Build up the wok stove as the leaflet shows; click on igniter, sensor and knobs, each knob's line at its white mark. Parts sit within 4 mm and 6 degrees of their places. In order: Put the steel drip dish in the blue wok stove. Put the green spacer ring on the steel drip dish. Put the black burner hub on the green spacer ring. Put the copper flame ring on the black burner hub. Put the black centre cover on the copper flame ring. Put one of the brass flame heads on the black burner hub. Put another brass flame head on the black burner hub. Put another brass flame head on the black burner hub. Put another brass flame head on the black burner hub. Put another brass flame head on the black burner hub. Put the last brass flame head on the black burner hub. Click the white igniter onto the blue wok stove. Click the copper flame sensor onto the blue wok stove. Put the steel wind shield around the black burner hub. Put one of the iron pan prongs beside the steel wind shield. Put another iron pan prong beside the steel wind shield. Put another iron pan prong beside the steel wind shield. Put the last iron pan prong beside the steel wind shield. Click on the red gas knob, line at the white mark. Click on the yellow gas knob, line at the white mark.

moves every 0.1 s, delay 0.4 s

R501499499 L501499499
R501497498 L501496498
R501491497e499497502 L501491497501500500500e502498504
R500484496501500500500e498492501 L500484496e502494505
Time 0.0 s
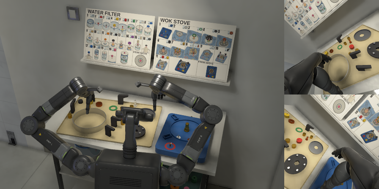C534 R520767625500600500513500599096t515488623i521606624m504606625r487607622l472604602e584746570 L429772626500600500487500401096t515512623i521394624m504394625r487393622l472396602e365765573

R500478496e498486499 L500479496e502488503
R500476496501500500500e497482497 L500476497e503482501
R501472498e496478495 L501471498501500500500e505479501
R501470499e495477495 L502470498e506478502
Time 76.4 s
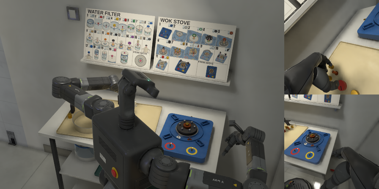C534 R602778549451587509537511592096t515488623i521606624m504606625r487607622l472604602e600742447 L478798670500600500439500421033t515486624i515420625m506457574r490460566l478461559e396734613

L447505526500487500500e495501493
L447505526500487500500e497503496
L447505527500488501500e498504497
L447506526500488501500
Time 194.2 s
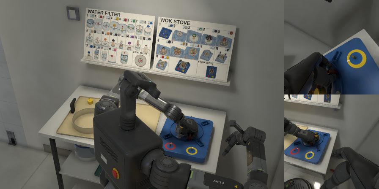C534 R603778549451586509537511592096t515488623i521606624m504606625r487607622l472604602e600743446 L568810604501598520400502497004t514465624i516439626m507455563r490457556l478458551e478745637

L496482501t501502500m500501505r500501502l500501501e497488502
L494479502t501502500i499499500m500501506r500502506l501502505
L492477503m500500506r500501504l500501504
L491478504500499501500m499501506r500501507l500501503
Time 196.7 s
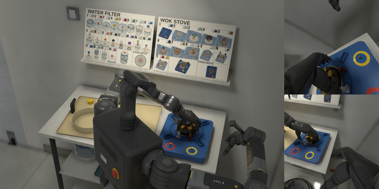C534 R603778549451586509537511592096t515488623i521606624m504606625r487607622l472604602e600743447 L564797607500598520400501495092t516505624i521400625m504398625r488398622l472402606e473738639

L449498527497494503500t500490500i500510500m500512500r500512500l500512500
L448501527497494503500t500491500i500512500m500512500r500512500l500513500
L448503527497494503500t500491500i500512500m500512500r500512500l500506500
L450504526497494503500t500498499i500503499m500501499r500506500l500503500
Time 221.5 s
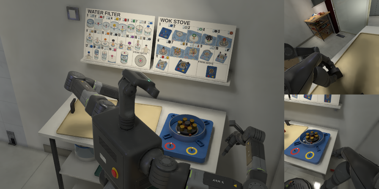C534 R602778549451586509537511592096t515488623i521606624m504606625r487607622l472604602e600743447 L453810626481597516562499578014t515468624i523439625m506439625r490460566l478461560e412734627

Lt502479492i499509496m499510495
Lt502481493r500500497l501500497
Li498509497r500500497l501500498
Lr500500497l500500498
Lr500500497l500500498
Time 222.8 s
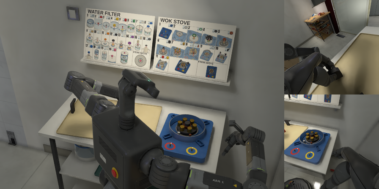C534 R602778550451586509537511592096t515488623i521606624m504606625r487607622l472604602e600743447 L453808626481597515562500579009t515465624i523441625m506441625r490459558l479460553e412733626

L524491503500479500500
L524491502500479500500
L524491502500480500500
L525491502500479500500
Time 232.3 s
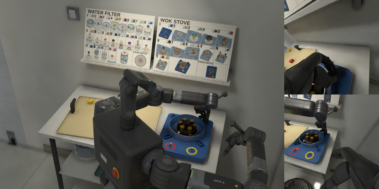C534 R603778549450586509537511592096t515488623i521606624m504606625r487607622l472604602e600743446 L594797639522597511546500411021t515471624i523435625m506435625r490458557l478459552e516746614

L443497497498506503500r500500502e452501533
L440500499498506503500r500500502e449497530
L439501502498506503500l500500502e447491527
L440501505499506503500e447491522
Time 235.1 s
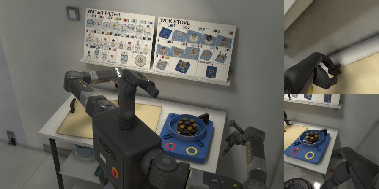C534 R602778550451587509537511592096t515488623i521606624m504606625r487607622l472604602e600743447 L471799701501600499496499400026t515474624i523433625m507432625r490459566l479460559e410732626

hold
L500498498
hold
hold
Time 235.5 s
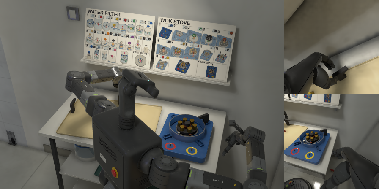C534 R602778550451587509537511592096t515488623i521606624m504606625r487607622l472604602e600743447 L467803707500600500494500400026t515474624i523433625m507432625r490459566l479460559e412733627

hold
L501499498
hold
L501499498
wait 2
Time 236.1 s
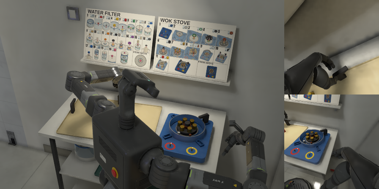C534 R602778549451586509537511592096t515488623i521606624m504606625r487607622l472604602e600743447 L467802707500600500494500400026t515474624i523433625m507432625r490459566l479460559e412733627

L500502499
L500506499
L500511499
L501514499
L501514499
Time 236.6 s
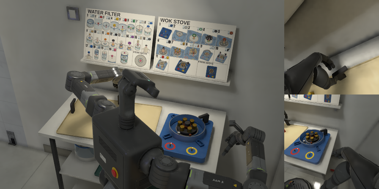C534 R602778550451586509537511592096t515488623i521606624m504606625r487607622l472604602e600743447 L467803707500600500494500400026t515474624i523433625m507432625r490459566l479460559e412733627

L500512499
hold
L500501499
hold
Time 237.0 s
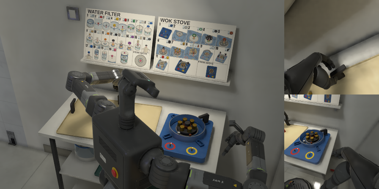C534 R602778550451586509537511592096t515488623i521606624m504606625r487607622l472604602e600743447 L467807707500600500494500400026t515474624i523433625m507432625r490459566l479460559e413734628

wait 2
Lt500497500i500502500m500502500
Lt500495500i500504500m500505500
hold
Lt500496500i500504500m500505500
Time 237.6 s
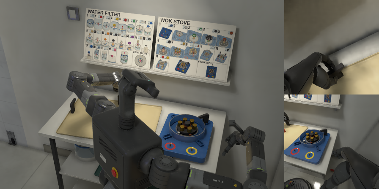C534 R602778550451586509537511592096t515488623i521606624m504606625r487607622l472604602e600743447 L467810707500600500494500400026t515474624i523433625m507432625r490459566l479460559e414734628

Lt500496500i500504500m500505500
Lt500496500i500504500m500505500
Lt500496500i500504500m500505500
Lt500501500m499500500
Lt501493498i500502499m499503498
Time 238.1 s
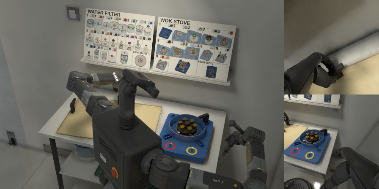C534 R602778550451586509537511592096t515488623i521606624m504606625r487607622l472604602e600743447 L467810707500600500494500400017t515469624i523437625m507438625r490459566l479460559e414734628

Lt502484495i499505498m499506497r500500497l500500497
Lt502479492i499508497m500509496
Lt502481493r500500497
Lt502481493i498509496m500510495r500500497l501500498
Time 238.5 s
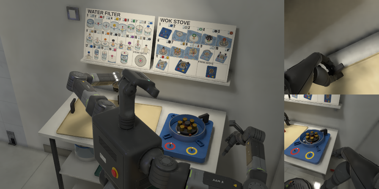C534 R602778550451586509537511592096t515488623i521606624m504606625r487607622l472604602e600743447 L467810707500600500494500400012t515468625i523441626m506441626r490459566l479460559e414734628

Ll501499498
Li498509497r500500497l501499498
Lm499510496r500500497l500500498
hold
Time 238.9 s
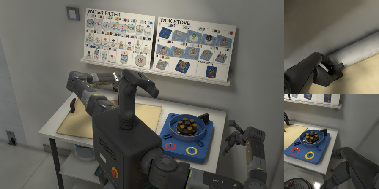C534 R602778550451586509537511592096t515488623i521606624m504606625r487607622l472604602e600743447 L467810707500600500494500400009t515465624i524441625m506441625r490459562l479460556e414734628

Lr500499497l500500498
L500498499
hold
Lt501481493r499499499l500499499
hold
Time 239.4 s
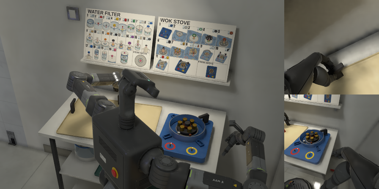C534 R602778550451586509537511592096t515488623i521606624m504606625r487607622l472604602e600743447 L467810707500600500494500400009t515465624i523441625m506441625r490460558l479460553e414734628

hold
L501489498
L504481497500501500500
L512475492500504500500
L522475485500508500500
L533478477500512500500
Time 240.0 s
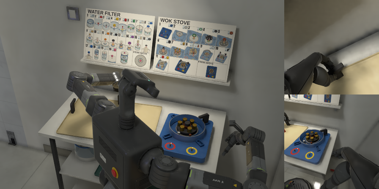C534 R602778550451586509537511592096t515488623i521606624m504606625r487607622l472604602e600743447 L467810707500600500494500400009t515465624i523441625m506441625r490458556l478459551e414734628

L541481473500514500500
L546483470500516500500
L548483469500517500500
L547484469500517500500
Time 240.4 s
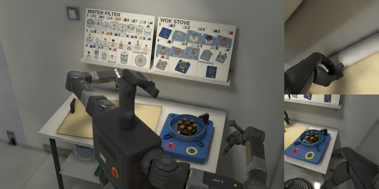C534 R602778550451586509537511592096t515488623i521606624m504606625r487607622l472604602e600743447 L473802703500600500487500401009t515465624i523441625m506441625r490458556l478459551e413733627

L548484469500518500500
L549485468500518500500
L549485468500518499500e519501511
L548487468500517499500e521500511
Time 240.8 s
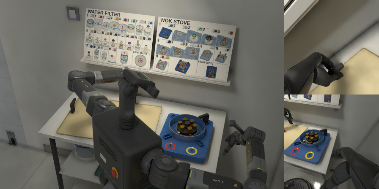C534 R603778550451586509537511592096t515488623i521606624m504606625r487607622l472604602e600743447 L491796692500600500465500406009t515465624i523441625m506441625r490458556l478459551e414734628

L549487468500517499500e524500511
L548490468500517500500e529501512
L549489468500517500500e530502511
L549490467500518500500e534501511
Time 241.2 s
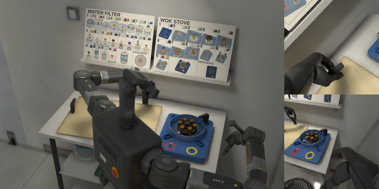C534 R603778550451586509537511592096t515488623i521606624m504606625r487607622l472604602e600742447 L510791679500600500444500417009t515465624i523441625m506441625r490458556l478459551e421735632

L547491468500517500500e533503509
L545491470500516499500e535501508
L541494472500515499500
L532503478500512499500
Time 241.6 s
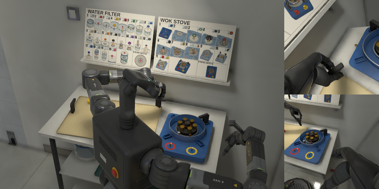C534 R603778550451586509537511592096t515488623i521606624m504606625r487607622l472604602e600743447 L530787667500600500426501433009t515465624i523441625m506441625r490458556l478459551e432735636

L523512484500508500500
L511519492500504500500
L503519496
L499512499
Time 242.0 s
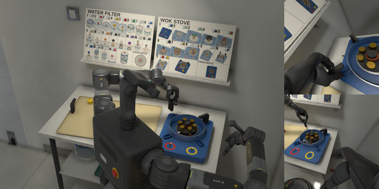C534 R603778550451586509537511592096t515488623i521606624m504606625r487607622l472604602e600743447 L547786656500600500413501451009t515465624i523441625m506441625r490458556l478459551e445736639

Lt500482493r500499499
hold
hold
L500499499
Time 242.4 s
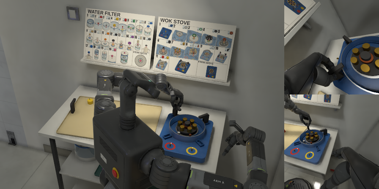C534 R603778550451586509537511592096t515488623i521606624m504606625r487607622l472604602e600743447 L552794653500600500410500456009t515465624i523441625m506441625r490458556l478459551e451739640

L500501498
L500503498
L500504498
L500504499
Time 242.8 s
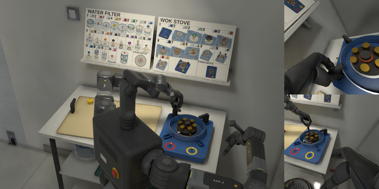C534 R603778549451586509537511592096t515488623i521606624m504606625r487607622l472604602e600743447 L552794653501600500410501456009t514465624i523441625m506441625r490457556l478459551e451739640

L500504499
L499504499
L499504499
L499504499
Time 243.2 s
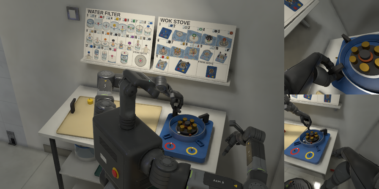C534 R603778550451586509537511592096t515488623i521606624m504606625r487607622l472604602e600743447 L552796652501600500410501456009t514465624i523441625m506441625r490457556l478459551e451740640

L500503499
hold
L499501499
hold
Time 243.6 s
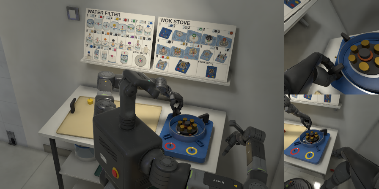C534 R603778550451586509537511592096t515488623i521606624m504606625r487607622l472604602e600743447 L552799653501600500410501456009t514465624i523441625m506441625r490457556l478459551e451741640

hold
L499503499t501488496i499506498m500507497
Lt500497499i500501499m500502499
L499503499500500500500t500501500i500499500m500499500
L499502499t500501500i500498500m500498500
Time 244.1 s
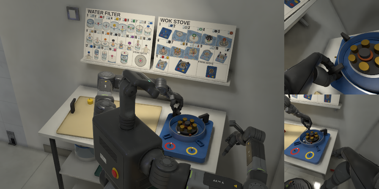C534 R603778549451586509537511592096t515488623i521606624m504606625r487607622l472604602e600743447 L552799653501600500410501456009t514465624i523441625m506441625r490457556l478459551e451741640

L499500499t500501500i500497500m500497500
L499495499t500502500i500497500m500497500
L499487499t500506500i500494500m500493500r500501502l500501502
L498478499t501507500r500502506l501503503
L494471499500499500500t501504500r500501504l500502505
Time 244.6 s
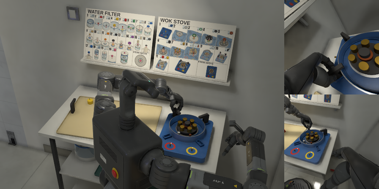C534 R603778549451586509537511592096t515488623i521606624m504606625r487607622l472604602e600743447 L552800653501600500410501456013t514468624i523440625m507440625r490457556l478459551e451741640

L486468499500497500500i501498500r500501503l500501503
L470476497500494500500r500501505l500500502
L454487497500491500500l501500502
L443497496500489500500r500500504e450492488
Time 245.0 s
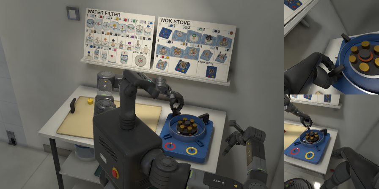C534 R603778549451586509537511592096t515488623i521606624m504606625r487607622l472604602e600743447 L552796652501600500410501456024t514473624i523435625m507434625r490459558l478460553e451740640

L440501496500488500500l501500502
L440503496500488501500
L441506496499489501500l500500502
L441506496499489501500
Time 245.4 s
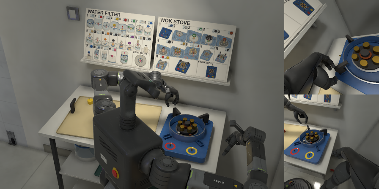C534 R603778549451586509537511592096t515488623i521606624m504606625r487607622l472604602e600743447 L542787652501600501414501449027t515474624i524433625m507432625r490460564l478461557e441737639

L442507495499488501500
L442508495500488501500e456492467
L441509496500488500500e455493461
L441510496500489500500e459491458
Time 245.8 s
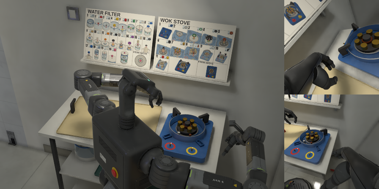C534 R602778549451586509537511592096t515488623i521606624m504606625r487607622l472604602e600742447 L518788651501600501423501436027t515474624i524433625m507432625r490460566l479461559e419734631

L442510496500489501500e463488457
L447511496499489501500
L451511497499490500500
L457511497500491500500
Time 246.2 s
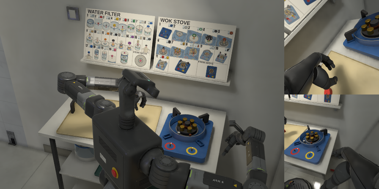C534 R602778549451586509537511592096t515488623i521606624m504606625r487607622l472604602e600743447 L494792649501600501435501424027t515474624i524433625m507432625r490460566l479461560e401731618

L463510498500493501500
L473512498500494501500
L482514499e493502488
L491510499500498500500
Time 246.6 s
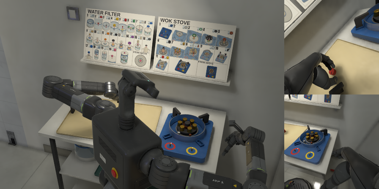C534 R602778549451587509537511592096t515488623i521606624m504606625r487607622l472604602e600743447 L475795648501600500445501416027t515474624i524433625m507432625r490460566l479461560e388726601

hold
hold
hold
hold
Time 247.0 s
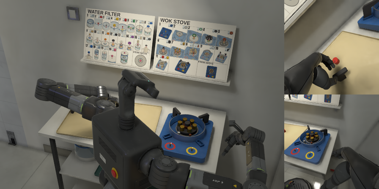C534 R602778549451586509537511592096t515488623i521606624m504606625r487607622l472604602e600743447 L460801647500600500454500411027t515474624i524433625m507432625r490460566l479461560e383724592

L501500500
L501502500
L501505500
L502508500
L502513500
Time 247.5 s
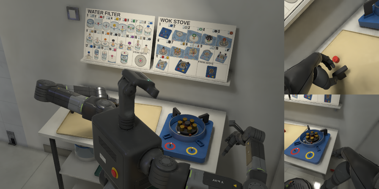C534 R602778549451587509537511592096t515488623i521606624m504606625r487607622l472604602e600742447 L459802647500600500455500411027t515474624i524433625m507432625r490460566l479461560e383725592

L501515500
L501515500
L501510499
hold
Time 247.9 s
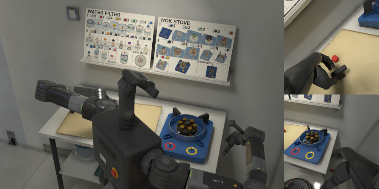C534 R602778549451587509537511592096t515488623i521606624m504606625r487607622l472604602e600742447 L459805647500600500455500411027t515474624i524433625m507432625r490460566l479461560e383725593

hold
hold
hold
hold
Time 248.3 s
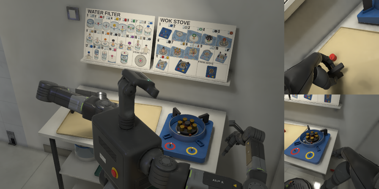C534 R602778549451587509537511592096t515488623i521606624m504606625r487607622l472604602e600742447 L460811647500600500455500411027t515474624i524433625m507432625r490460566l479461560e384728595

L501500501
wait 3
Lt500498500i500501500m500503500
Lt500496500i500503500m500505500
Lt500496500m500505500
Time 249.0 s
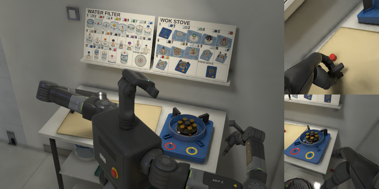C534 R602778549451587509537511592096t515488623i521606624m504606625r487607622l472604602e600742447 L460811648500600500454500411027t515474624i524433625m507432625r490460566l479461560e384728595

Lt500496500i500503500m500505500
Lt500496500i500503500m500505500
Li500503500m500505500
Lt500496500i500504500m500505500
Lt500501500m500500499
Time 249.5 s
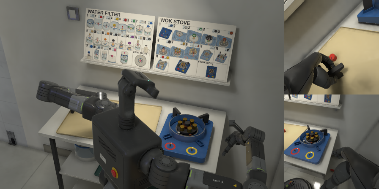C534 R602778549451587509537511592096t515488623i521606624m504606625r487607622l472604602e600742447 L460811648500600500455500411022t515471624i524434625m507436625r490460566l479461560e384728595

Li500504500m500500499
Li500504501
Li500504500
Lt500495499i499501499m499502499
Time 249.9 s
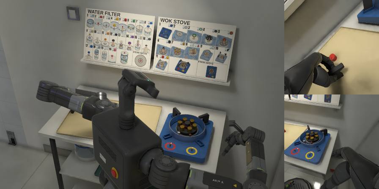C534 R602778549451587509537511592096t515488623i521606624m504606625r487607622l472604602e600742447 L460811648500600500454500411013t515468624i524439625m507441626r490460566l479461560e384728595

Lt501487497i499503498m499505498r500500498l500499498
Lt502480494i498507497m499508497r500500497l501500497
Lt502481493i498509496m500509496r500500497l501499497
Li498510497m500510496r500500497l501499497
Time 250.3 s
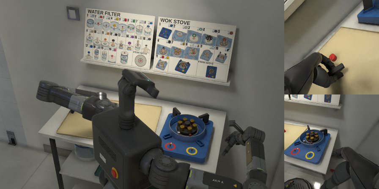C534 R602778549451587509537511592096t515488623i521606624m504606625r487607622l472604602e600742447 L460811648500600500455500411013t515469624i524442626m507441625r490460566l479461560e384728595

Lr500500497
Lr500500497l500500498
Li499510496r500500497l500500498
hold
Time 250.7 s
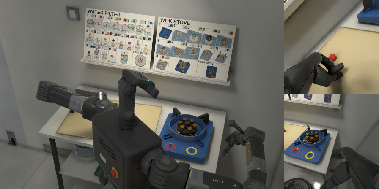C534 R602778549451587509537511592096t515488623i521606624m504606625r487607622l472604602e600742447 L460811648500600500455500411010t515466624i524442625m506442625r490460564l479461557e384728595

L502495499r500499497l500499498
L504486500499499501500
L513484502500496500500
L527492503500493500500t502481494i498508497r500499499l500499499
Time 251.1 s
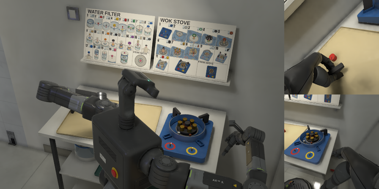C534 R602778549451587509537511592096t515488623i521606624m504606625r487607622l472604602e600742447 L460811648500600500455500411009t515466624i524442625m507442625r490460559l479460554e384728595

L541499504500489500500
L552501504500486500500
L558500500500483500500m498510495r499499499
L561500495501482500500
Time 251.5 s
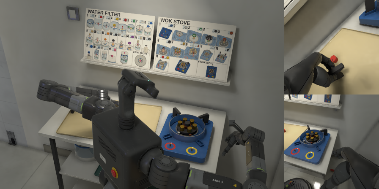C534 R602778549451587509537511592096t515488623i521606624m504606625r487607622l472604602e600742447 L462807648500600500458500409009t515466624i524443625m507442625r490459557l478459552e385727596

L560496489501481500500
L558491484501481500500
L555484478500482500500
L551478474500483500500e578496527
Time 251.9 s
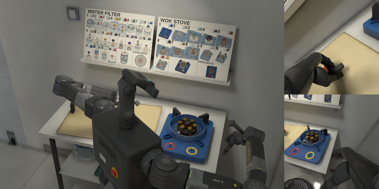C534 R602778550451587509537511592096t515488623i521606624m504606625r487607622l472604602e600742447 L483808649500600499477500403009t515466624i524442625m506442625r490458556l478458551e399733616

L548473470500483500500
L545471468500483500500
L542471464500484500500e572490505
L539473462500485500500e571482498
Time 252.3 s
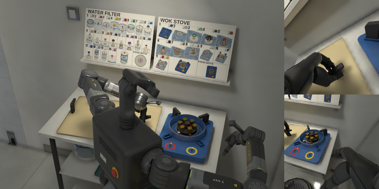C534 R603778550451587509537511592096t515488623i521606624m504606625r487607622l472604602e600742447 L505805643500600500502500400009t515466624i524442625m505442625r490458556l478458551e428736635

L537474459500486500500e571472491
L532478460500486500500e564464485
Re500498500 L527486464500488500500t501481493r500499500e556465481
L520499470500491500500e545473480
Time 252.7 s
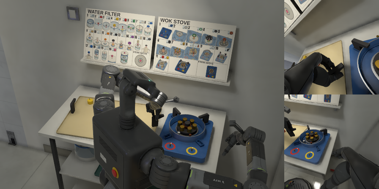C534 R603778550451586509537511592096t515488623i521606624m504606625r487607622l472604602e600742447 L523794630501600501524501403009t515466624i524442625m505443625r490458556l478458551e457733640

L512513480499494500500e530488486
L505518491e518502492
L501517498e508508498
Le502506500
